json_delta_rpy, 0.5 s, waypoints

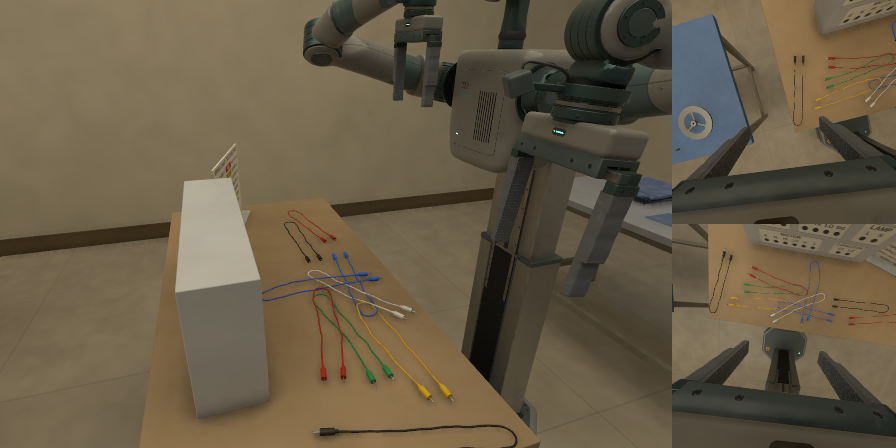R 357 60 558, 0 0 -100, 0 -100 0, 128. L 451 572 420, 11 -2 -99, -12 -99 1, 128. Base. Camera 826 902 646, -30 -87 -40, -95 32 1

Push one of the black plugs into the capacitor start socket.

{"right": {"position": {"x": 0.2, "y": -0.8, "z": 0.1}, "rotation": {"roll": 0.1, "pitch": -0.1, "yaw": 0.0}}, "left": {"position": {"x": 45.5, "y": -117.3, "z": -128.1}, "rotation": {"roll": -2.3, "pitch": -13.5, "yaw": -15.8}}, "base": {"forward": 0.0, "left": 0.2, "turn_left": 0.0}}
